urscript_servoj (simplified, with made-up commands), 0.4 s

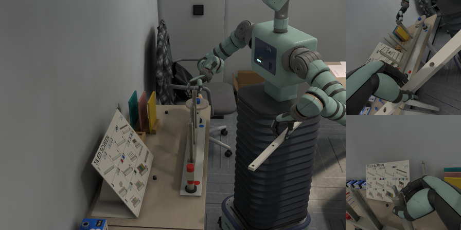R joints 35 36 -46 134 32 -90 149, 428 -20 290, 34 78 -53, 90 -42 -4, 15, tips 13 27 104, 20 55 104, 4 55 103. L joints -7 68 40 100 150 -128 -6, 301 498 333, 0 0 -100, -54 84 0, 17, tips 12 -27 106, 18 -56 105, 4 -57 107. Torso joints 344. Base. Camera 1081 1546 1146, -28 -82 -49, -94 35 -4
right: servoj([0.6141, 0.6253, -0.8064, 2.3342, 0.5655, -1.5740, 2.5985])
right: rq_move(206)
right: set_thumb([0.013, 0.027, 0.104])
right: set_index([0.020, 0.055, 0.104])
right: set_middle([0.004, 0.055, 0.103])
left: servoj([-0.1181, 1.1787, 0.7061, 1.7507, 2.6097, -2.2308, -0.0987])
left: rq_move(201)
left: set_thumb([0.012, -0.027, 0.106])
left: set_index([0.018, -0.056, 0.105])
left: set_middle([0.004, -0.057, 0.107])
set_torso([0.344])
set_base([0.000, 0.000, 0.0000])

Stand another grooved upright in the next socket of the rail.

right: servoj([0.6049, 0.6240, -0.8120, 2.3198, 0.5569, -1.5554, 2.5933])
right: rq_move(253)
right: set_thumb([0.013, 0.030, 0.103])
right: set_index([0.020, 0.053, 0.103])
right: set_middle([0.004, 0.053, 0.102])
left: rq_move(247)
left: set_thumb([0.012, -0.042, 0.102])
left: set_index([0.018, -0.049, 0.103])
left: set_middle([0.004, -0.048, 0.104])
set_base([0.000, 0.000, -0.0001])
